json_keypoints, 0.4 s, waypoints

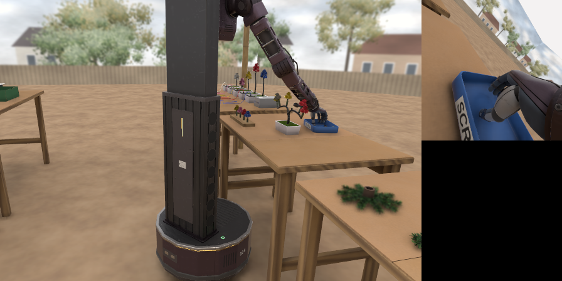R 521 -361 747, 25 -7 -97, 96 -14 26, 40, tips 13 13 105, 18 66 105, 3 66 105, -11 66 102, -23 67 92. Base. Camera -1098 -934 1119, 74 61 -29, 64 -77 2
{"arm": {"points": [491.2, -352.5, 863.1, 492.2, -356.5, 739.4, 549.8, -364.7, 754.8], "thumb": [12.6, 13.0, 104.5], "index": [17.7, 65.6, 105.2], "middle": [2.8, 66.0, 105.2], "ring": [-10.5, 66.3, 102.2], "little": [-23.4, 67.3, 91.6]}, "base": [0.0, 0.0, 0.000]}

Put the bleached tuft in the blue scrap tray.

{"arm": {"points": [480.1, -338.7, 932.3, 477.3, -345.3, 808.3, 539.1, -351.9, 823.8], "thumb": [12.6, 11.5, 104.5], "index": [17.7, 67.6, 105.2], "middle": [3.8, 68.0, 105.2], "ring": [-10.5, 68.3, 102.2], "little": [-23.4, 68.8, 91.6]}, "base": [0.1, 0.1, 0.000]}
